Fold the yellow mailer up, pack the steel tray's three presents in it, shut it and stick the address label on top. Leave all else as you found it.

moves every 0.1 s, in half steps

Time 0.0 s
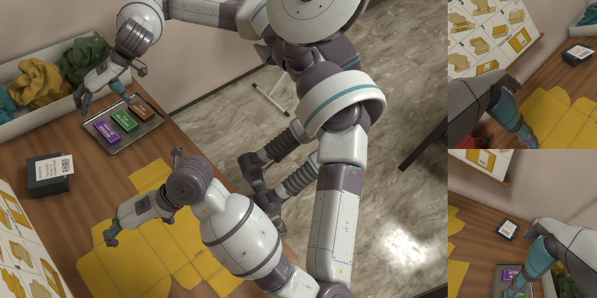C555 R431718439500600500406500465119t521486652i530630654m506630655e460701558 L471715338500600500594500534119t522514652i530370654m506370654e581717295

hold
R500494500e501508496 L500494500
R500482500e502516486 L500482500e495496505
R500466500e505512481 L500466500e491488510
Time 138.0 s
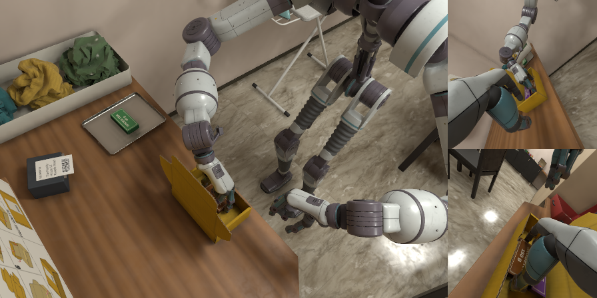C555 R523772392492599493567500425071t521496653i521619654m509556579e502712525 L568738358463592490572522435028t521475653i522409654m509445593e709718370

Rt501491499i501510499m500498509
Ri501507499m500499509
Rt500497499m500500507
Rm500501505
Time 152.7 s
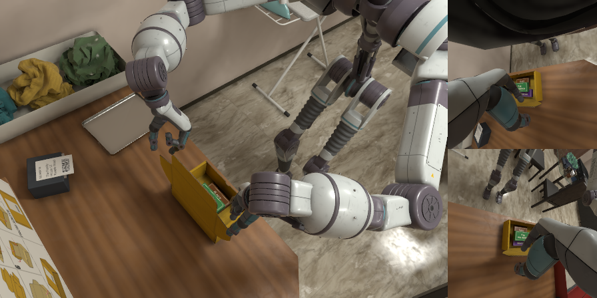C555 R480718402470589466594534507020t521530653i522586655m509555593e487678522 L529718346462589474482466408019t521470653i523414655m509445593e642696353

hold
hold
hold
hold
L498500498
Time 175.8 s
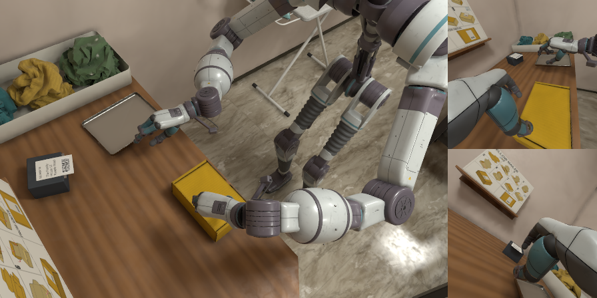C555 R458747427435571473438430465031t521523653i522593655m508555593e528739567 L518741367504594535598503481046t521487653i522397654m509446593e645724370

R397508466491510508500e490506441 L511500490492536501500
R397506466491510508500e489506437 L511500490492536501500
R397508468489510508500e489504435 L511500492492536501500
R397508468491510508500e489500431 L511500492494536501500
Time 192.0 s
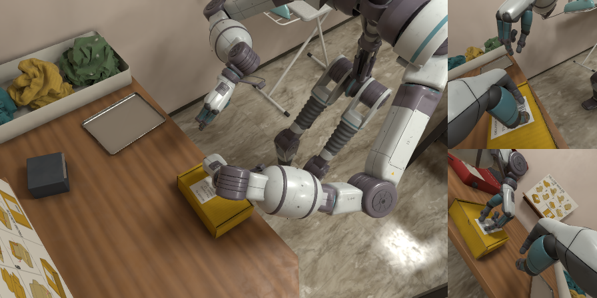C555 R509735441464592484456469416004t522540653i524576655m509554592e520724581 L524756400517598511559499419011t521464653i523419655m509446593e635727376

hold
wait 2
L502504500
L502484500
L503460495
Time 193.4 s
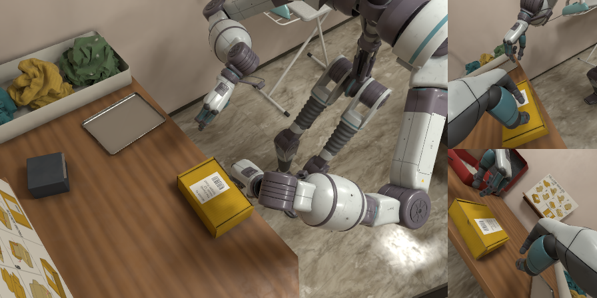C555 R509735441465592484456469416004t522540653i524576655m509554592e520724581 L543736381504600508563503422012t521465653i523419655m509446593e657722365

L581496440490488524500
L579498438490488524500
L579498438488486526500
L563498453491490520500
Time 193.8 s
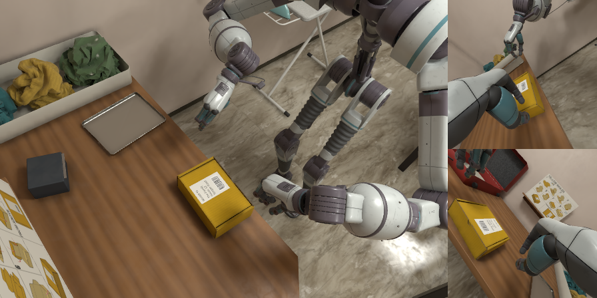C555 R509735441465592484456469416004t522540653i524576655m509554592e520724582 L557735369487599501568509427012t521465653i523419655m509446593e685721365

L531500479495496509500
hold
L494502499
hold
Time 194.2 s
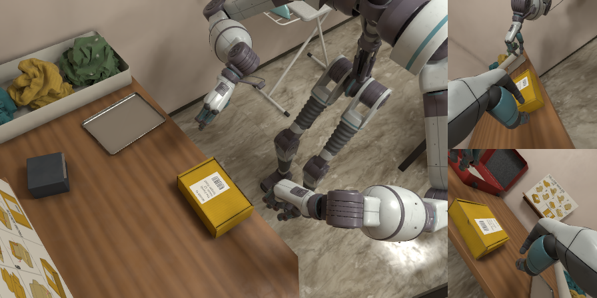C555 R509735441465592484456469416004t522540653i524576655m509554592e520724581 L563735364481598497570511429012t521465653i523419655m509446593e691721366

hold
hold
R504500501 L504500501
R502500502 L502502502
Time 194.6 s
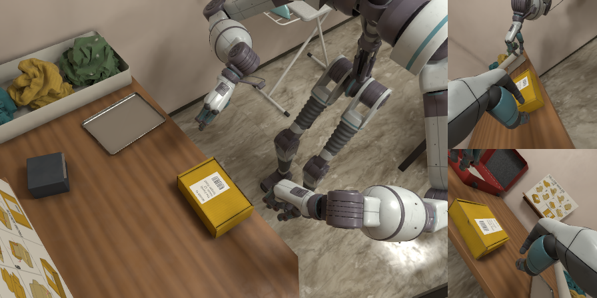C555 R509735441464592484456469416004t522540653i524576655m509554592e520724581 L564734364481598497570511429012t521465653i523419655m509446593e691721366

hold
hold
hold
hold
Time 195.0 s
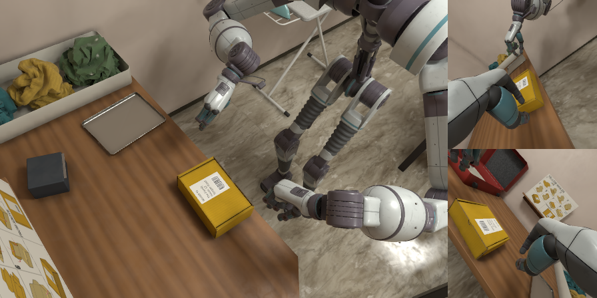C555 R509735441464592484456469416004t522540653i524576655m509554592e520724581 L564735364481598497570511429012t521465653i523419655m509446593e692721366

hold
hold
hold
hold
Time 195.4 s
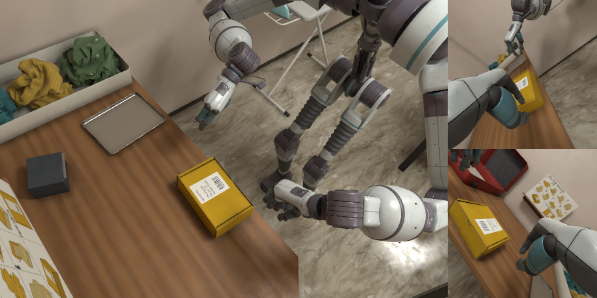C555 R509735441464592484456469416004t522540653i524576655m509554592e520724581 L564735364481598497570511429012t521465653i523419655m509446593e692721366

done
